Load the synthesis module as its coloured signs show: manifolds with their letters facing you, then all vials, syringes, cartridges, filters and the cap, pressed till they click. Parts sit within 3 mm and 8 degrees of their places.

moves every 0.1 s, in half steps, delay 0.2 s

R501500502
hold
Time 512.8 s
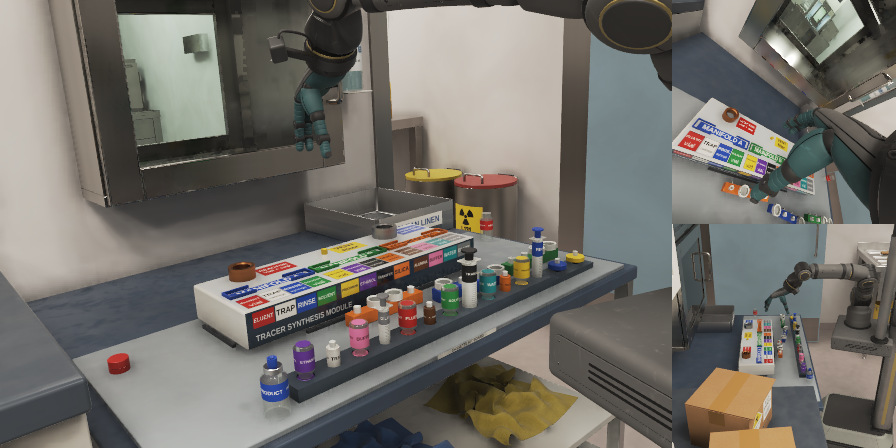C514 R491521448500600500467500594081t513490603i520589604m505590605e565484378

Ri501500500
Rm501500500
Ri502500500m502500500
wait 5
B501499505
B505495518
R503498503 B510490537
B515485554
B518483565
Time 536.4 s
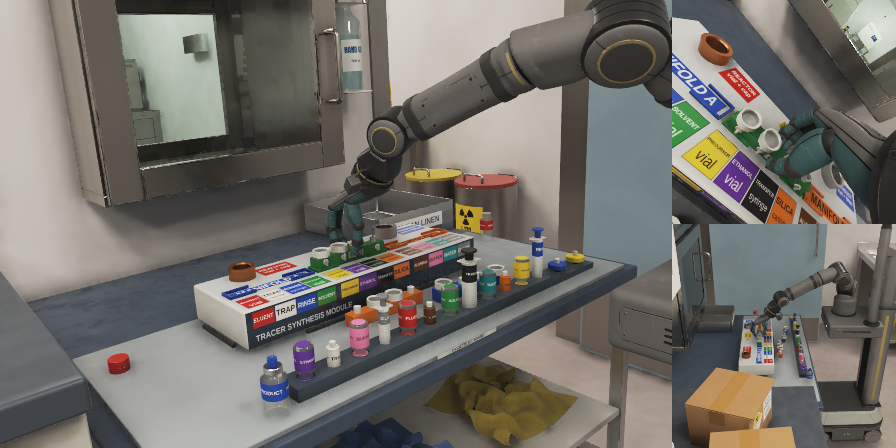C514 R500565481500600500437500578024t513521605i520557605m504557605e580493421

R538456489500484500500
R560464481500468500500
R586470473499456498500
R604470463499452498500
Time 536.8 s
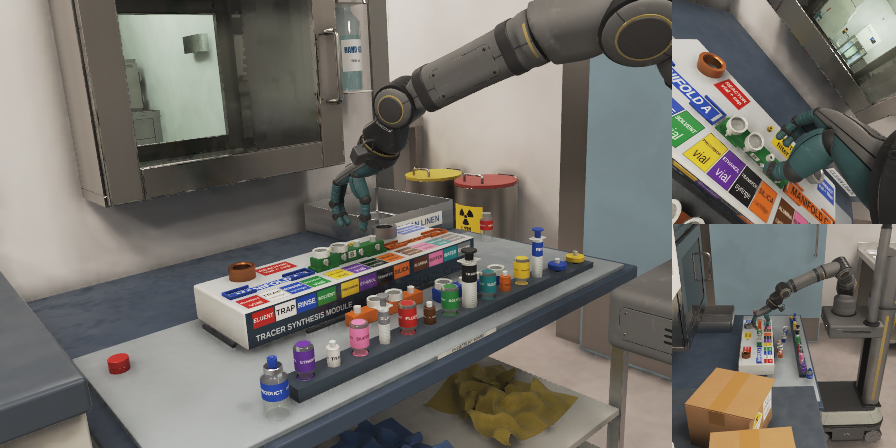C514 R504555480500600500435500576034t513516605i520563605m505563605e584488419

R619474459499450498500
R626476455500450500500
R630482457499450498500
R626486458499450498500
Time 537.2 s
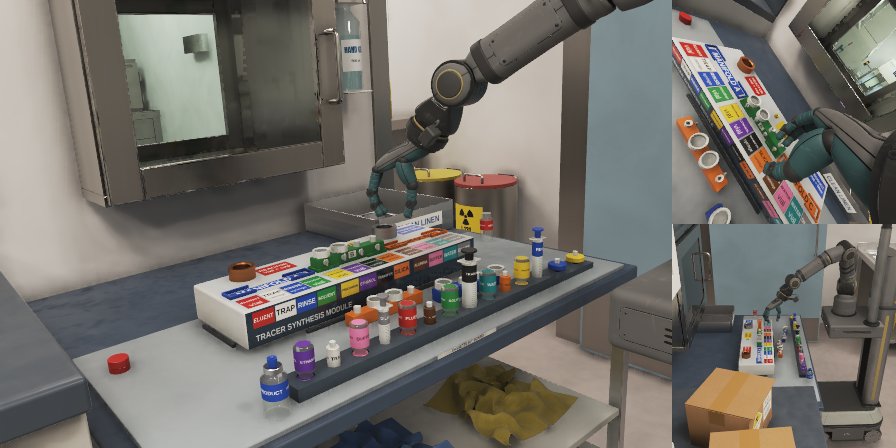C514 R522550474500600500416500554034t513516605i520563605m505563605e603471424

R614488465499450498500
R598490471499450498500
R574492483500450497500
R550496492500450497500
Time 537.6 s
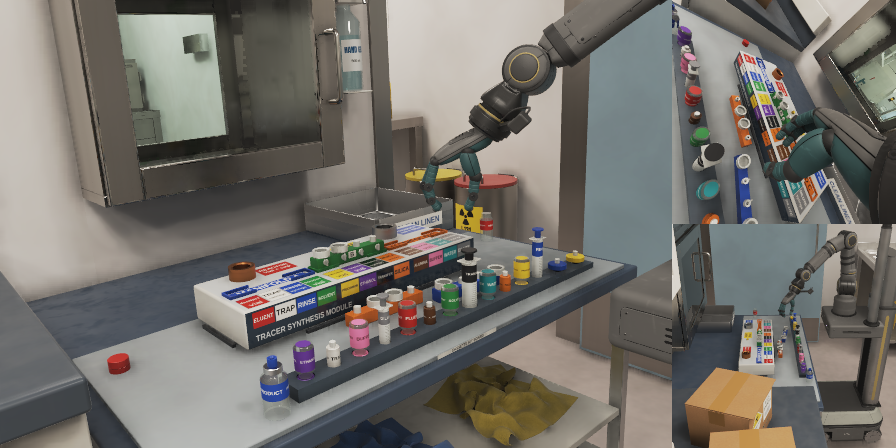C514 R542547466499600500404499527034t513516605i520563605m505563605e629463435

R528498500499450498500
R515500506499452498500
R506502511499452498500
R503506513500452500500
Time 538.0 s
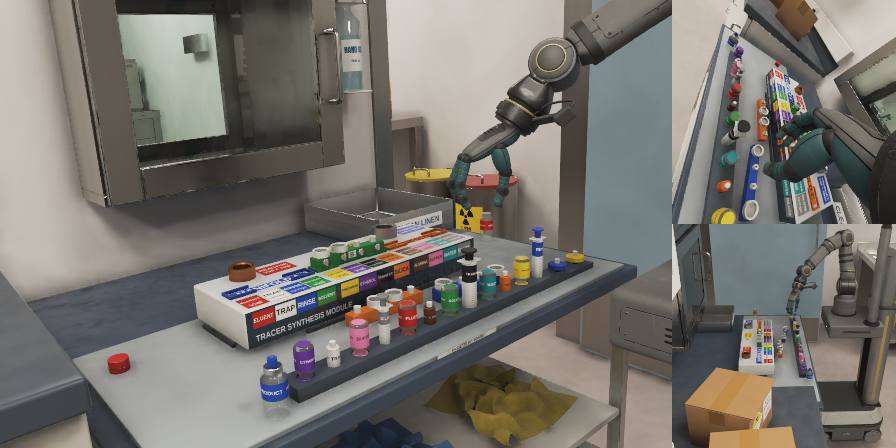C514 R551547465500600500400500497034t513516605i520563605m505563605e644465446

R501508514500450500500
R500510516500450500500
R499510514500450500500
R497514515500452500500
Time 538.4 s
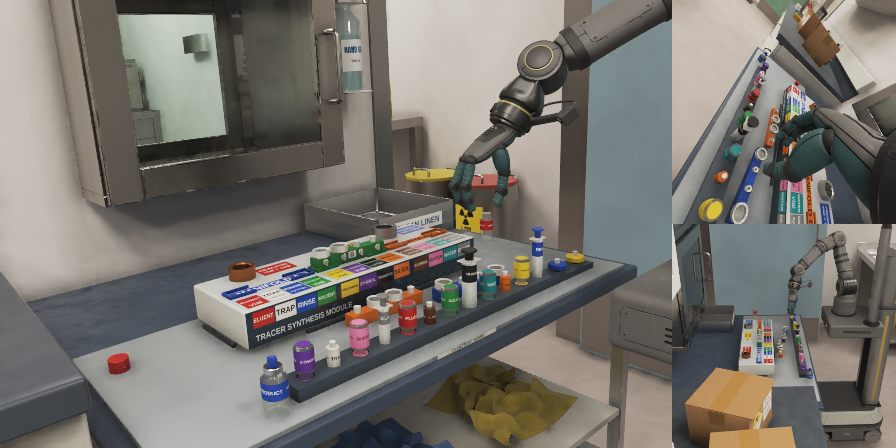C514 R552548467500600500405500468034t513516605i520563605m505563605e645470458

R497514515500452500500
R496516517500452500500
R496516517500450500500
R494518515500450500500
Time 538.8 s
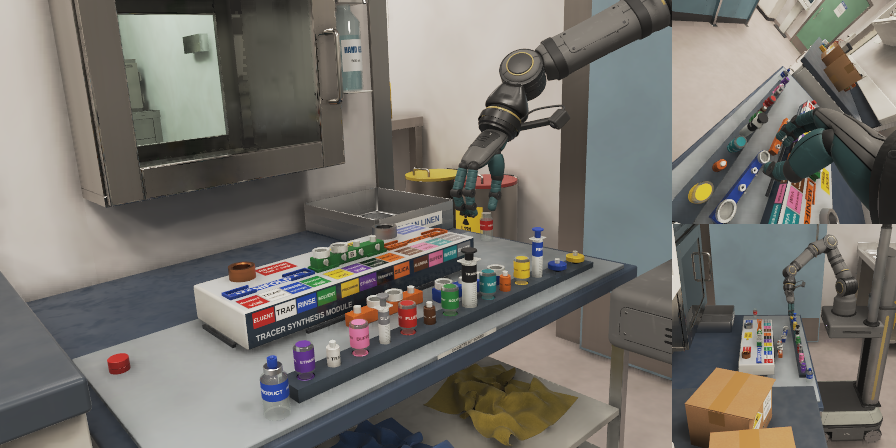C514 R551550469500600500418500442034t513516605i520563605m505563605e643476469

R494520515502450499500
R494520515502452499500
R494522515500452500500
R494522515500452500500
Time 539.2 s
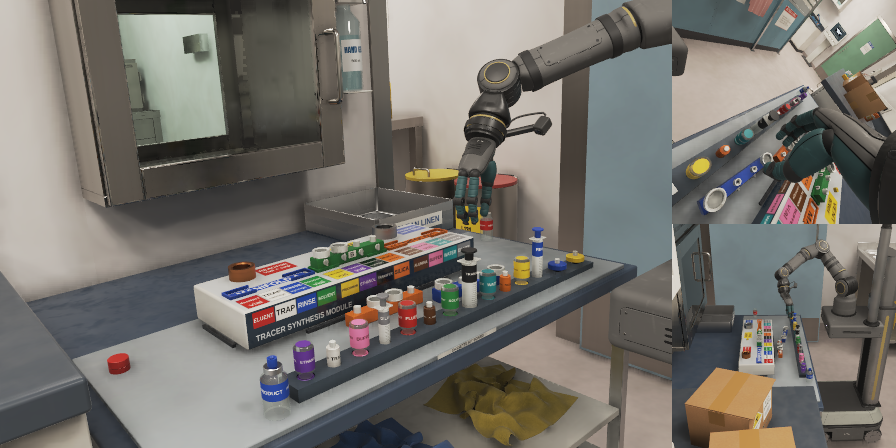C514 R550554472500600500439500420034t513516605i520563605m505563605e638484478

R493522514500452500500
R495522512500450500500
R495524509500450500500
R496524508500450500500
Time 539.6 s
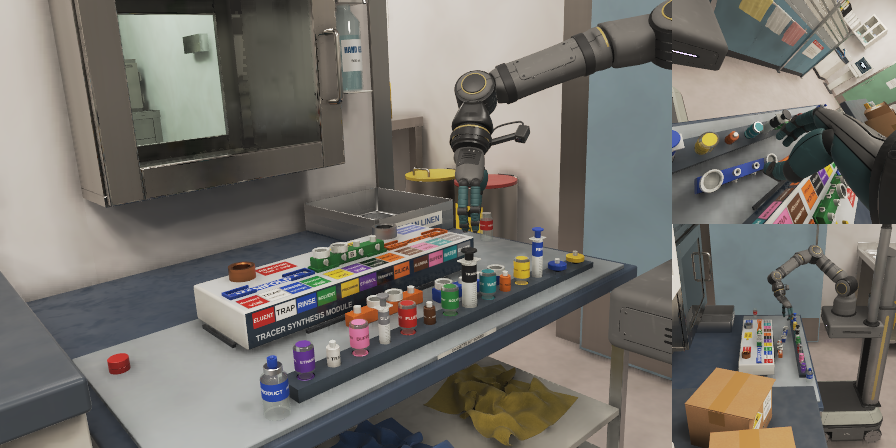C514 R549557474500600500465500406034t513516605i520563605m505563605e631491484

R496526508500452500500
R498526507500452500500
R499530506500452500500
R498536504502450499500
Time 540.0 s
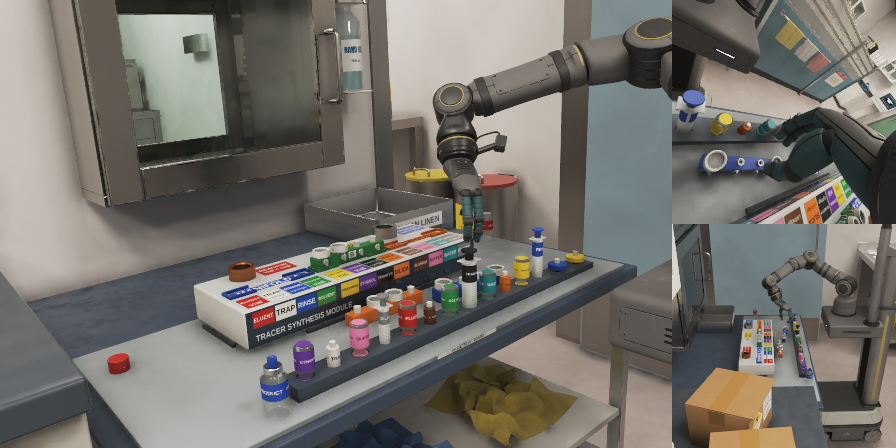C514 R548562475500600500494500400034t513516605i520563605m505563605e623498487

R500542503503450500500
R500546503501450502500
R500542503500452500500
R501534502500454500500
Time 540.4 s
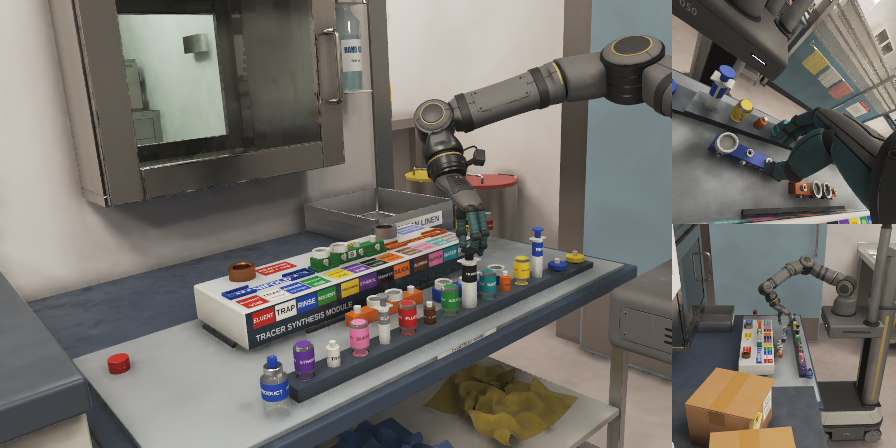C514 R548568476500600500524500403034t513516605i520563605m505563605e615504488

R501522502500468500500
hold
hold
hold
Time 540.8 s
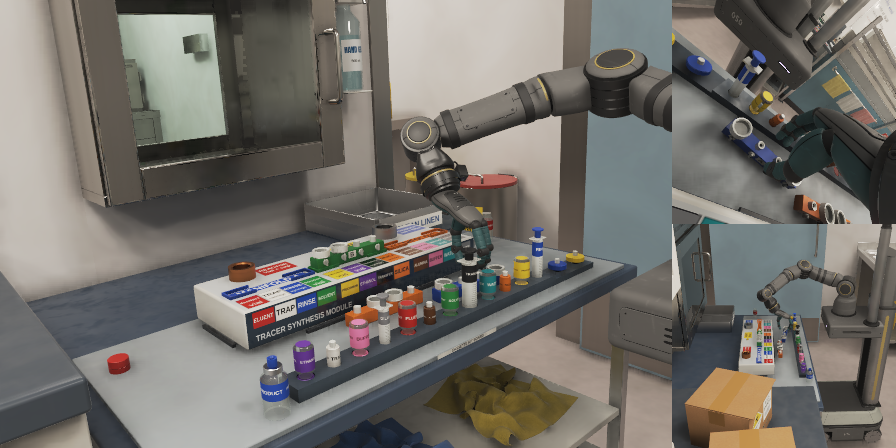C514 R548574476500600500547500412034t513516605i520563605m505563605e608508487

R500516500
R500532500
R500542500
R500536500t500504500i500498500m500498500
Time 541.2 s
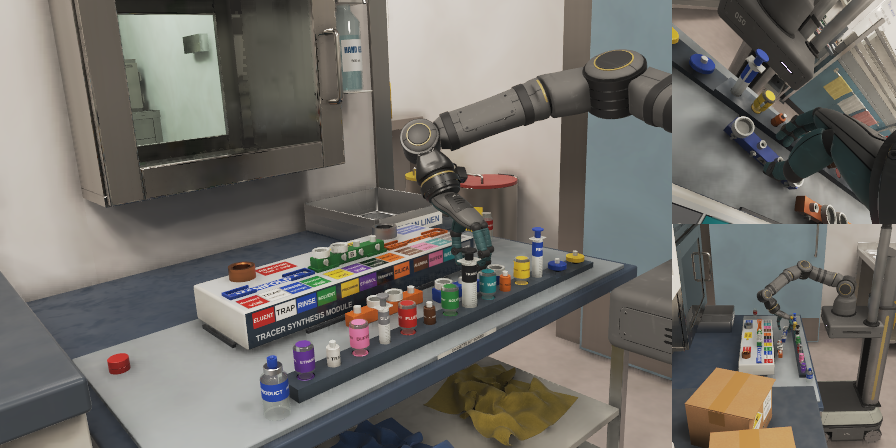C514 R548576476500600500547500412034t513516605i520563605m505563605e608509487

R500524500t500506500i500496500m500496500
R502514499t500506500i500496500m500496500
Rt500505500i500496500m500496500
R503500497t500504500i500496500m500496500
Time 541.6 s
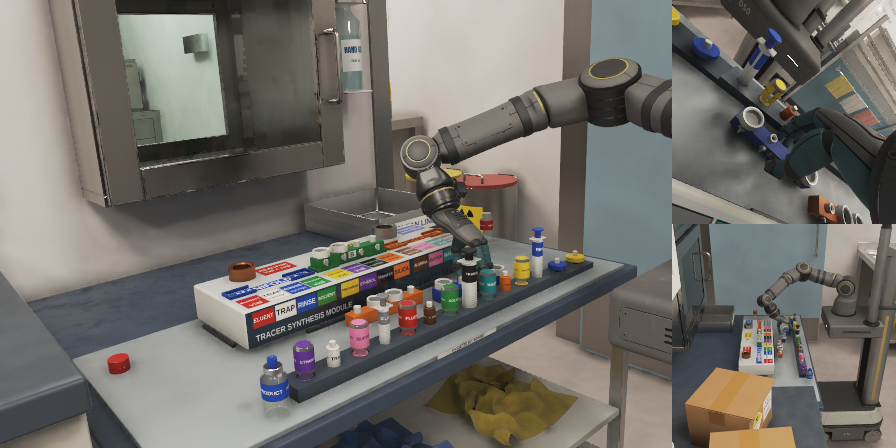C514 R548582476500600500547500412027t513520605i520560605m505560605e607512487

Rt500504500i500496500m500496500
R503498497t500504500i500496500m500495500
Rt500502500i500495500m500495500
R502498499t500504499i499499500m500499500
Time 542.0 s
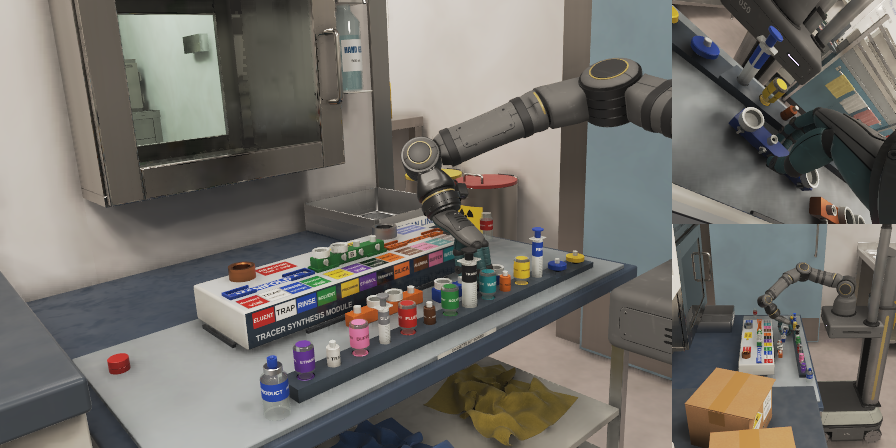C514 R548582476500600500547500412019t513525605i520556605m505556605e607512487

R500490500500504500500t501513496i499496499m500496498
R496478501500510500500t502522492i498492497m500492496
R490458503500522500500t502522491i498489496m500490495
R484442503500532500500t502522491i498488496m499489495
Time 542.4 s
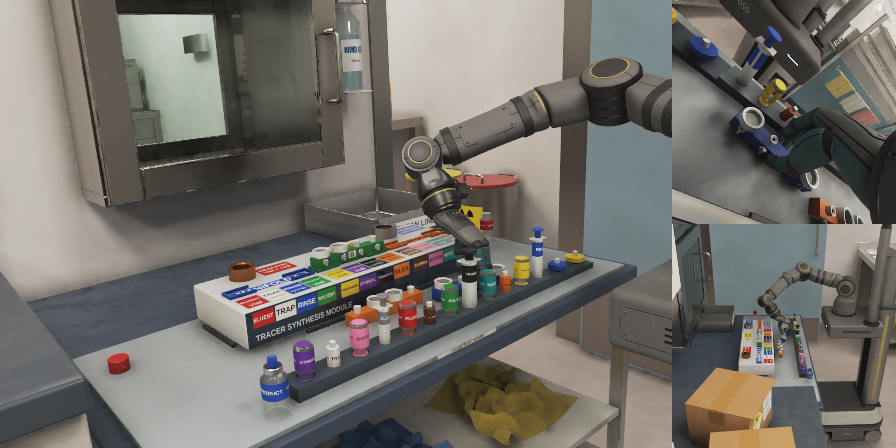C514 R548581476500600500546500411016t513526604i520555606m505555605e607512487

R481430505500540500500i499488496
R478426505500544500500
R479436507500544500500e520476499
R478450505500544500500
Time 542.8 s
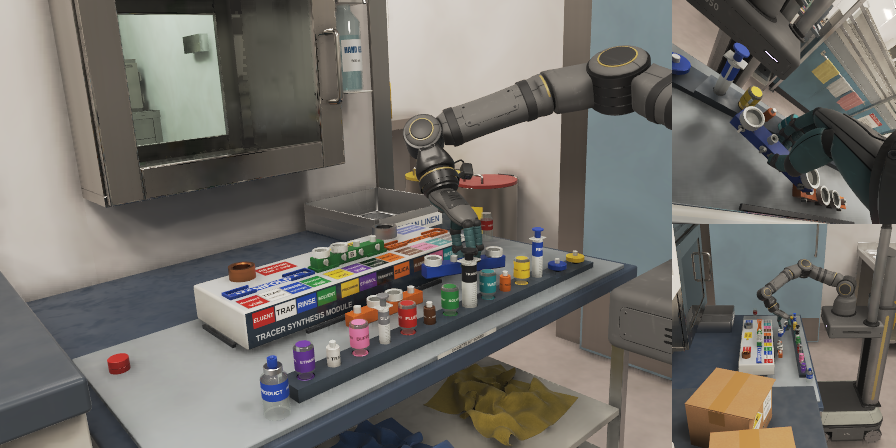C514 R546572476500600500529500404014t513527604i520554605m505554605e610507487

R479470507500544500500
R478484505500546500500
R479494507500544500500
R481498505498542501500
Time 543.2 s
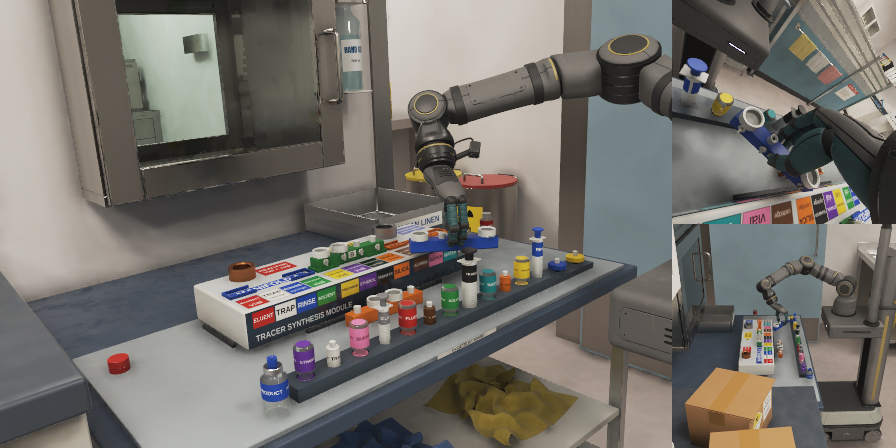C514 R542564477500600500502500400014t513527604i520554605m505554605e613503487

R484500506498532501500
R490500503500524500500
R494500502500512500500
hold
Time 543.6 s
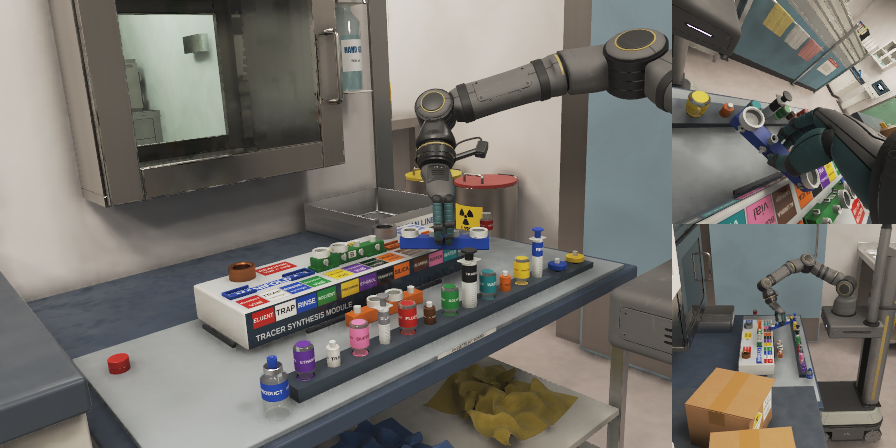C514 R538563478500600500479500402014t513527604i520554605m505554605e615502487

hold
hold
B500501500
B500508500
R500498500 B500522500
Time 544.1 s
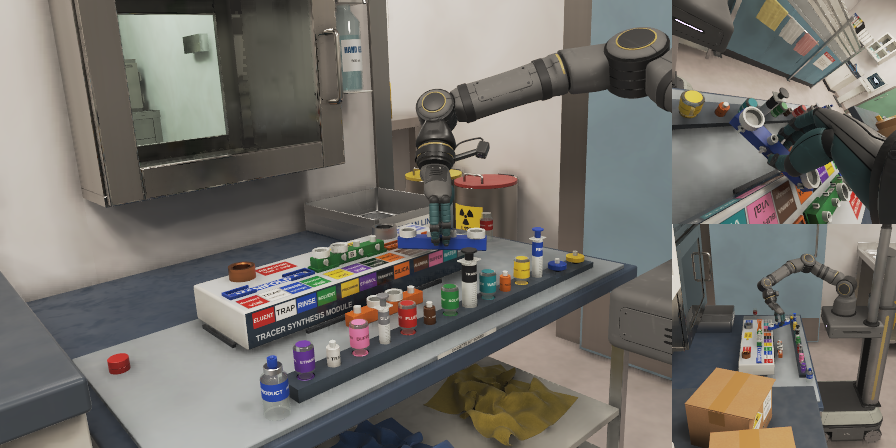C514 R538563478500600500475500403014t513527604i520554605m505554605e616501487

B500538501
B500551501
B500559501
B501562501
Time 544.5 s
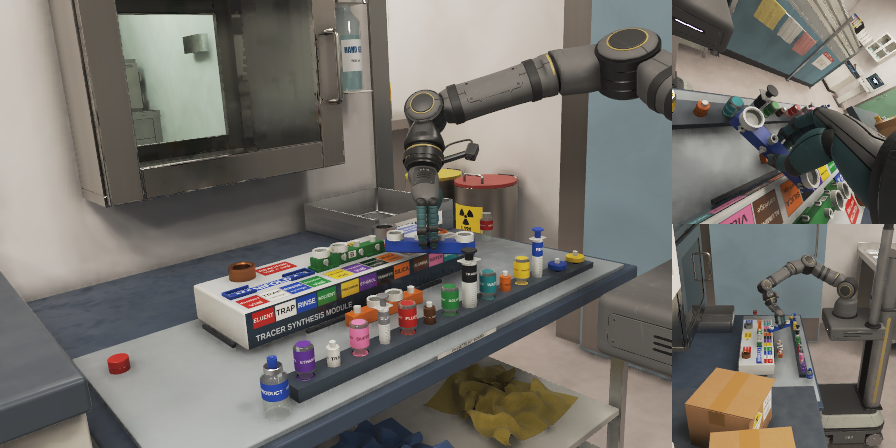C514 R530563472500600500476500403014t513527604i520554605m505554605e610501482

B501561502
B500555501
Rt501521492 B500544501
B500529500
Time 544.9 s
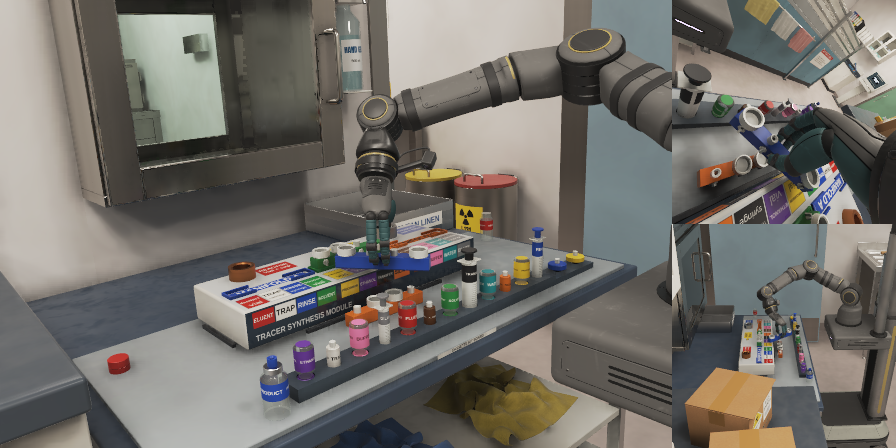C514 R510563456500600500476500403014t513527604i520554605m505554605e591501467

B500513501
hold
hold
hold
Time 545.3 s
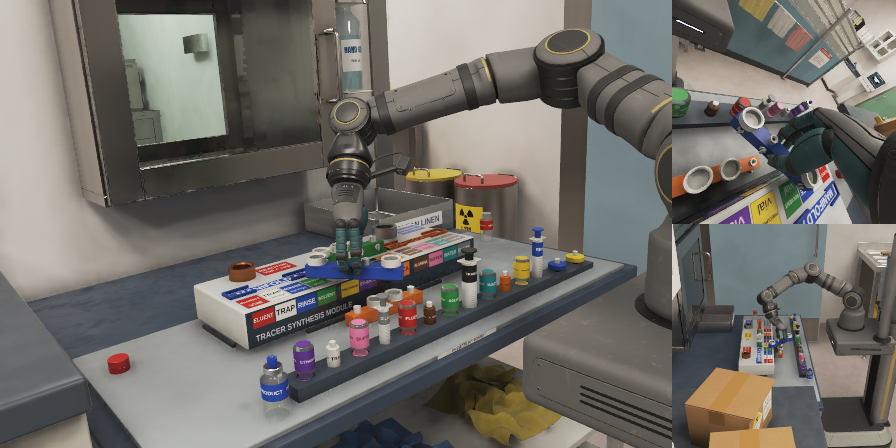C514 R502563449500600500476500403015t513527604i520554605m505554605e580501459

hold
hold
hold
R497494500500506500500
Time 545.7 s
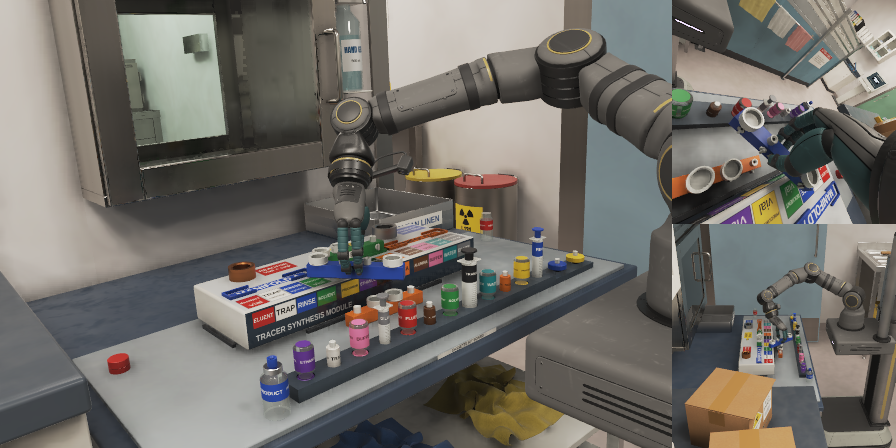C514 R502563450500600500476500403015t513527604i520554605m505554605e580501459

R494490499500514500500
R487490497500526500500
R482494497500534500500
R477496498500542500500
R477498498500546500500
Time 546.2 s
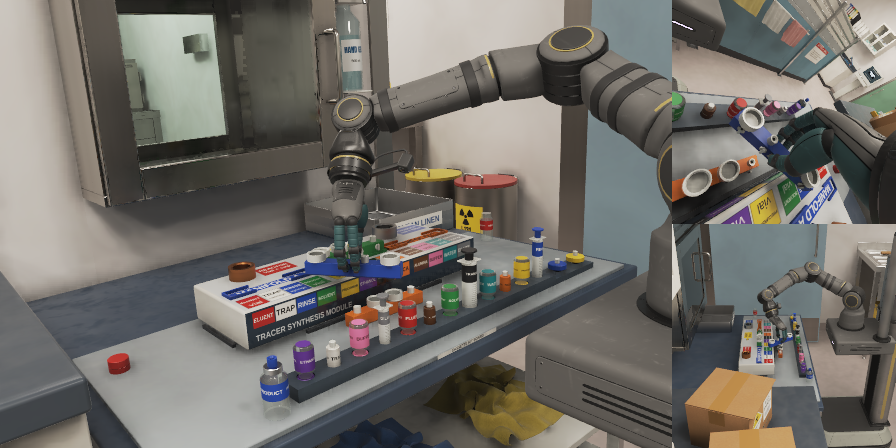C514 R501562449500600500470500405015t513527604i520554605m505554605e581500459

R477498498498548501500
R475498498500548500500
R475498498500548500500
R474498500500548500500
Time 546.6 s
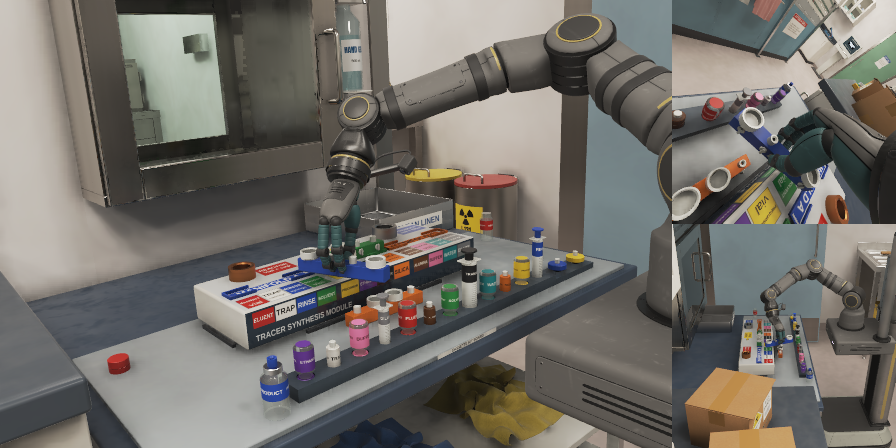C514 R497562449500600500446500416015t513527604i520554605m505554605e583496458

R476500502501548502500
R476498502501548502500
R476498499501546502500
R474498500498546501500
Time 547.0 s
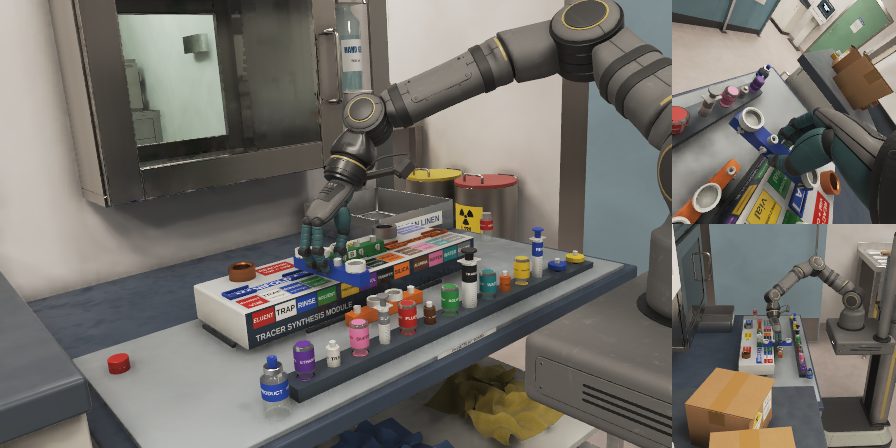C514 R493562449501600500424500435015t513527604i520554605m505554605e584492455

R476498502498546501500
R474498503500548500500
R475498505501548502500
R475498505501548502500
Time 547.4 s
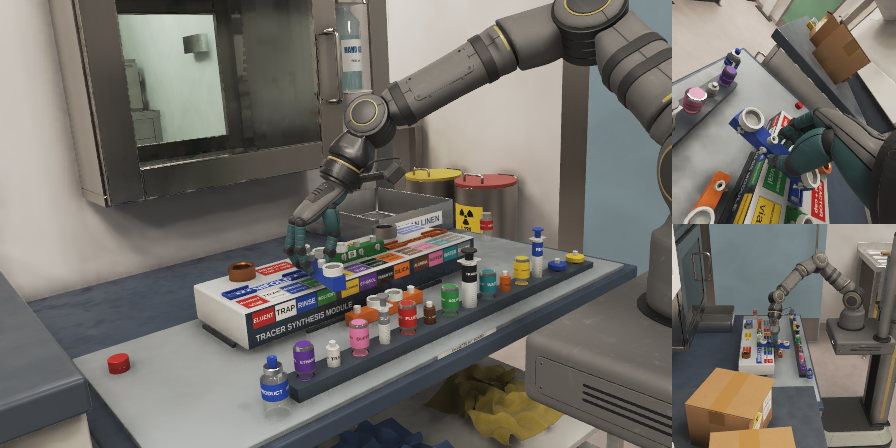C514 R488562449500600500409500458015t513527604i520554605m505554605e582486450

R477500506500548500500
R477500506500548500500
R475500508500548500500
R475498508500548500500
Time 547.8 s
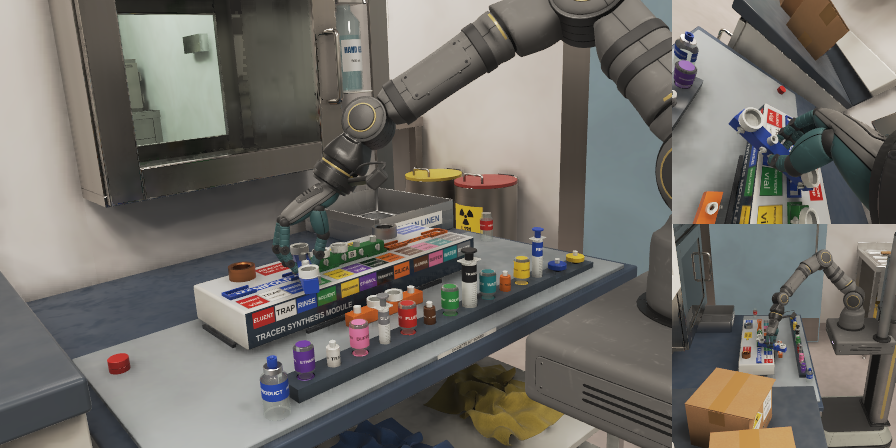C514 R484562449500600500401500486015t513527604i520554605m505554605e578481442

R476496509500546500500
R478496511500546500500
R477496514501548502500
R477498514501548502500
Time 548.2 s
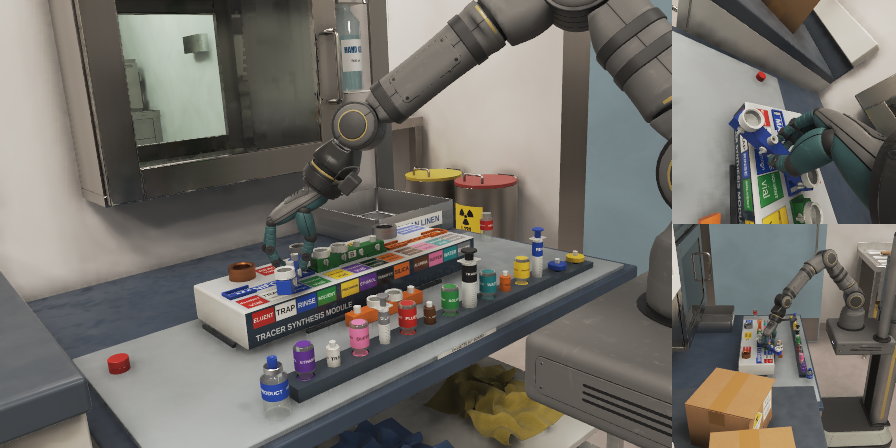C514 R479562450501600499401501515015t513527604i520554605m505554605e572477432

R477498514501548502500
R480498514500548500500
R480498517500548500500
R481498518500548500500
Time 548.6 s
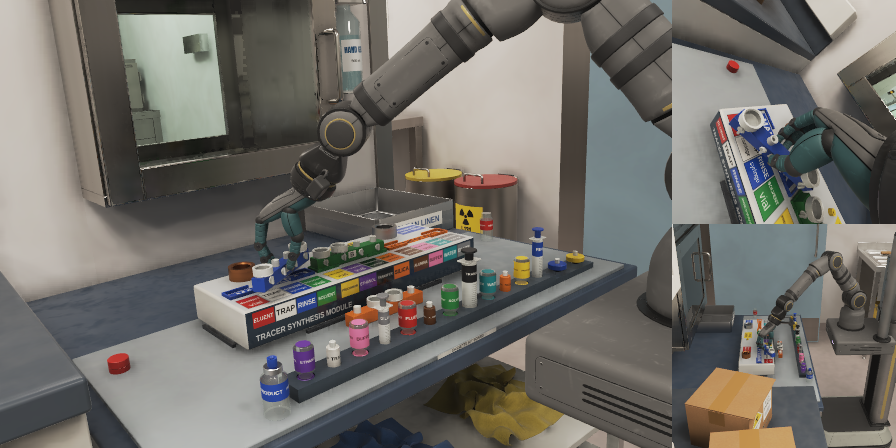C514 R475562452500600500409500542015t513527604i520554605m505554605e565476422

R481498518500548500500
R484498518502544499500
R489498515502536499500
R493500511500526500500
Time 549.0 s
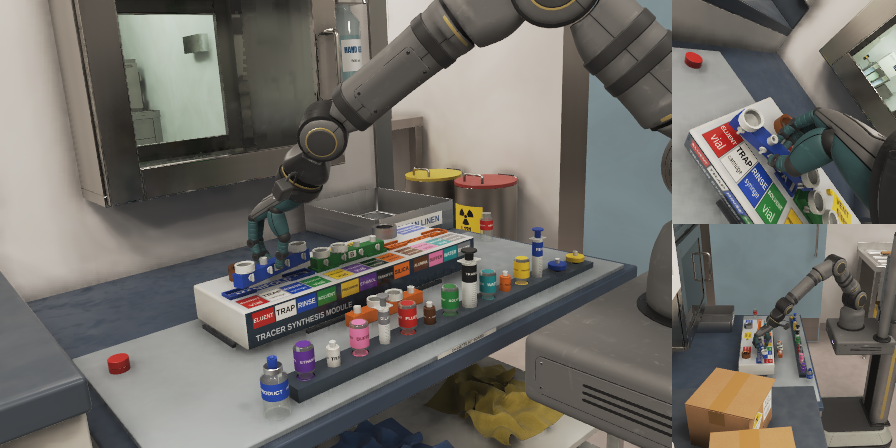C514 R472562455500600499425500566015t513527604i520554605m505554605e558479414

R498506507
R499512506501506502500
R500512503
R501510502
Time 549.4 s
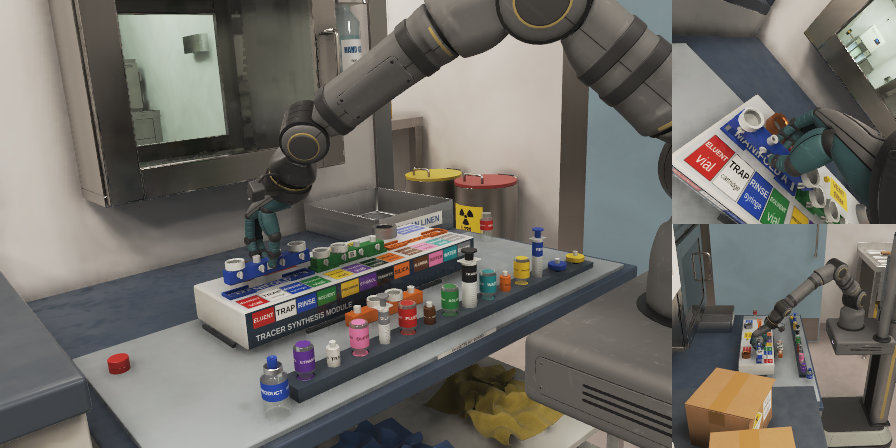C514 R470562457500600499438501578015t513527604i520554605m505554605e554482411

hold
hold
hold
hold
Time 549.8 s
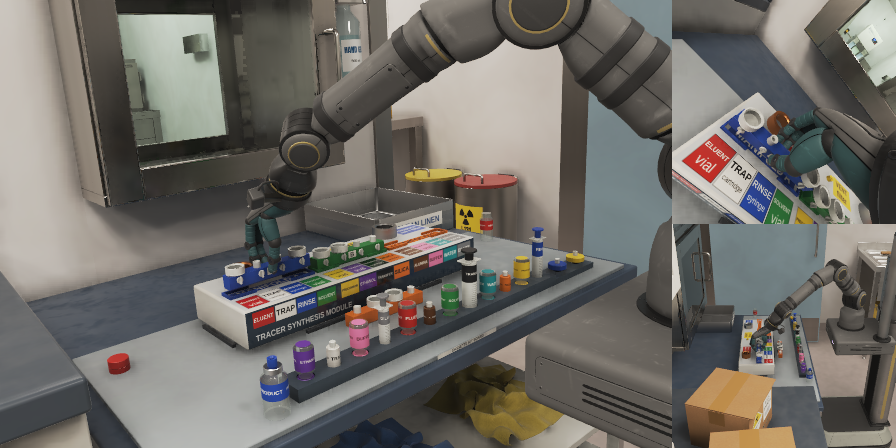C514 R470564457500600500438500579015t513527604i520554605m505554605e553483410

R503504500
R503510500499502498500
R503514500
R501514502
hold
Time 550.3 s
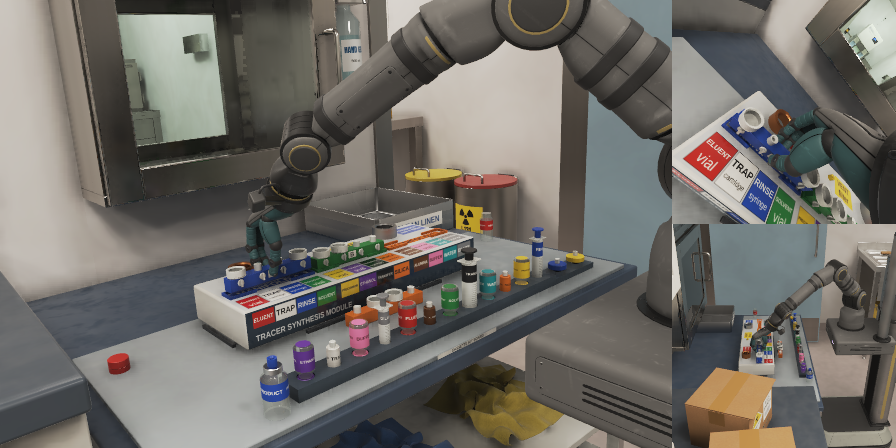C514 R470565457500600500438500579015t513527604i520554605m505554605e553483410

R501504502
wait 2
R501508502t503525490i498486495m500488495
R501518502t504526489m500487495
R501526502
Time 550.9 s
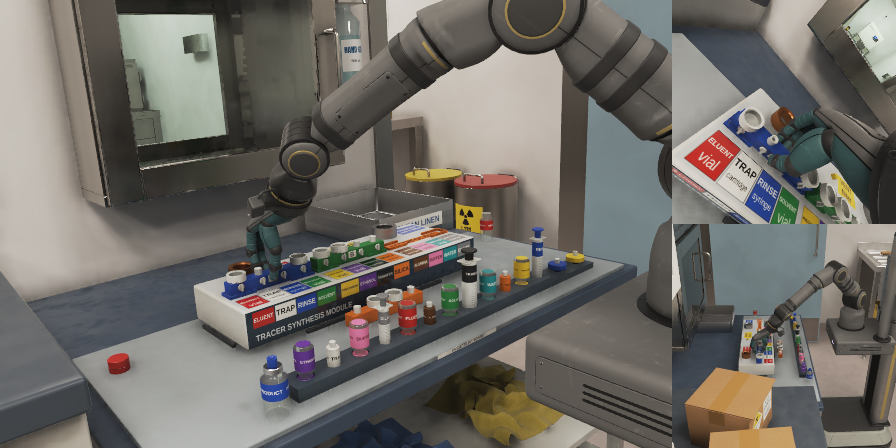C514 R470567457501600500439500579015t512527604i520554605m505554605e552484410

R500532500
R500532500t503527488i498487496
R501530502499500498500m499488495
hold
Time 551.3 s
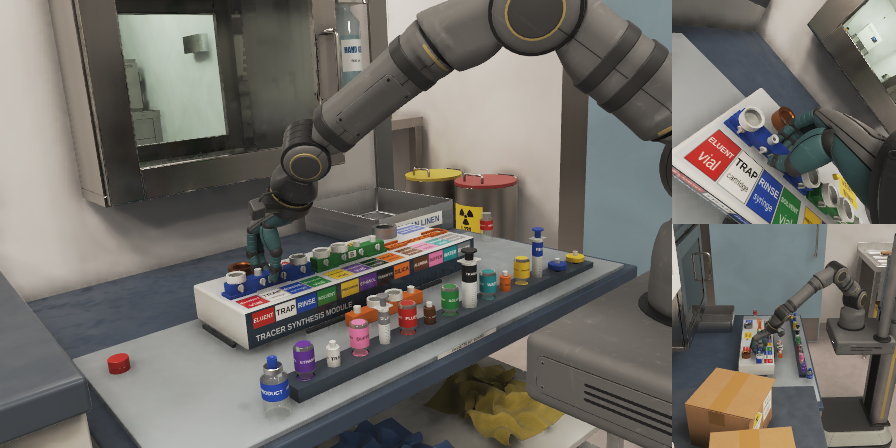C514 R470568457500600500439499579014t513527604i520553605m506553604e551484410

hold
hold
R500512500t502521492i498491497m499491497
R500498500t501508498i499497499m500497499
R500494500t500499500i500501500m501500500
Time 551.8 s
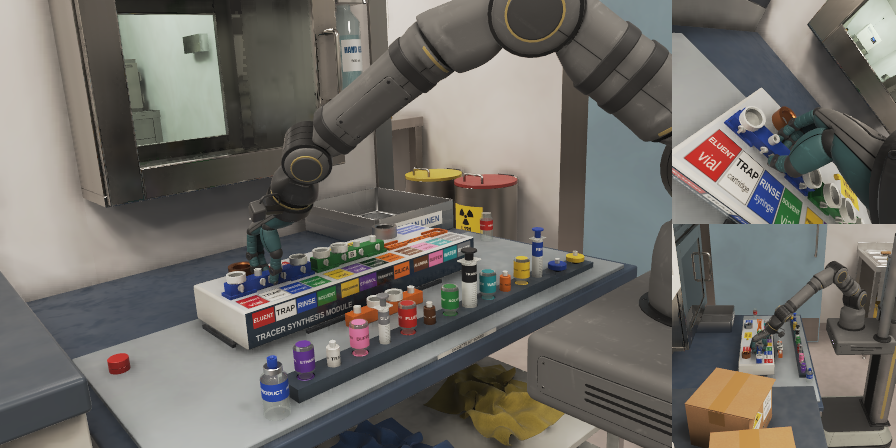C514 R470568457499600501439499579014t513526604i521553605m505553604e551485410

Rt500499500m500501500
Rt500499500i500502500m500502500
R503494500t500501500i500499500m499500500
R504480502500494500500t500498500i500503500m500503500
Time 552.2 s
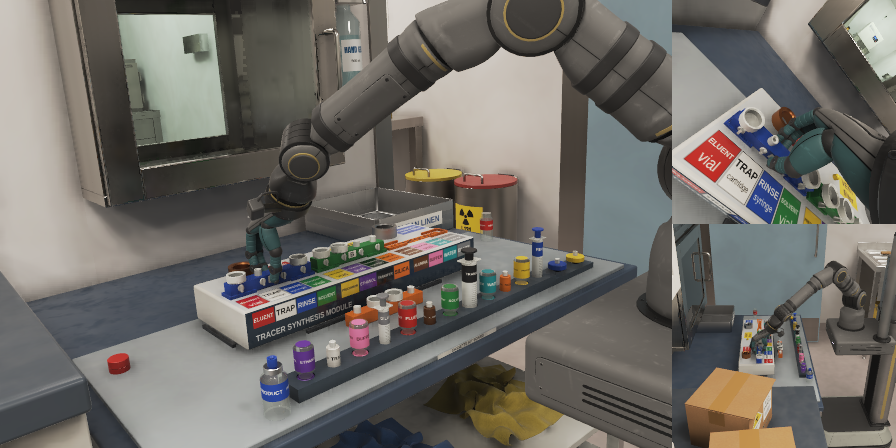C514 R470568457500600500439500579018t512524605i521554605m506555604e552484410

R508464501500488500500t500493500i500507500m500507500
R513450503500476500500i500507500m500508501
R518448500497466500500i500504500m500504501
R521460503499458498500
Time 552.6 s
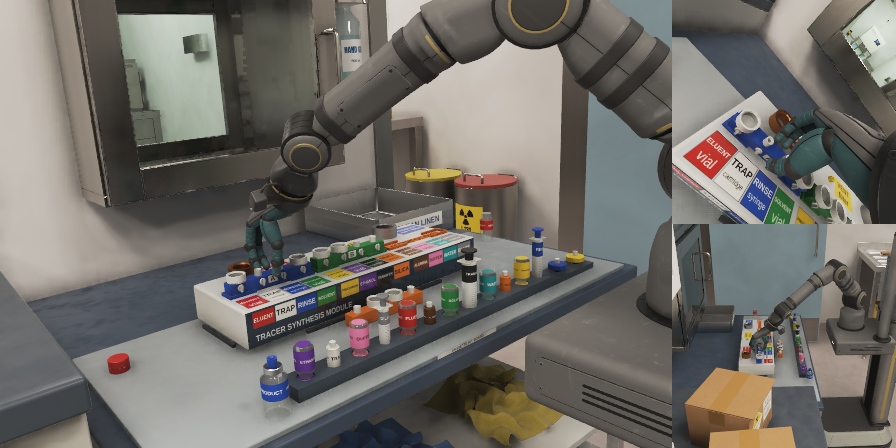C514 R470564457500600500436500576027t512520605i521559605m505560604e553483411

R523478502499456498500m500499500
R523494502499454498500
R524500501499454498500
R523498502499454498500
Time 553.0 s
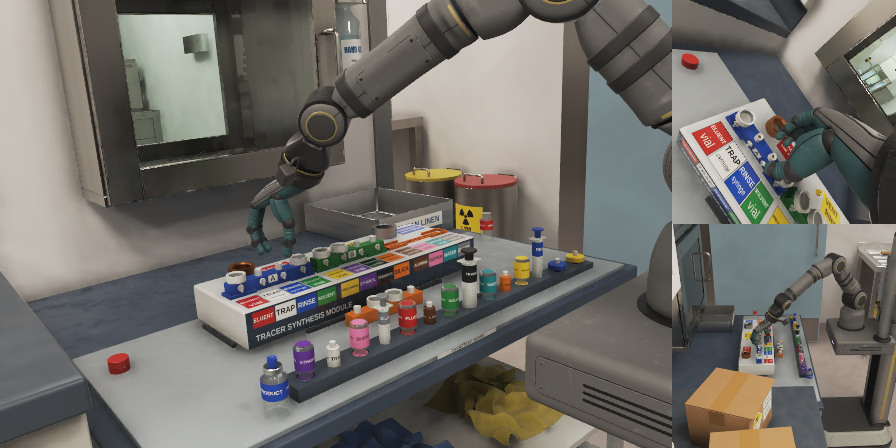C514 R474558457501600500419501559033t512517605i521562605m505562605e561477416

R524498501500454500500
R523498502499454498500
R524500501499454498500
R523500502499454498500
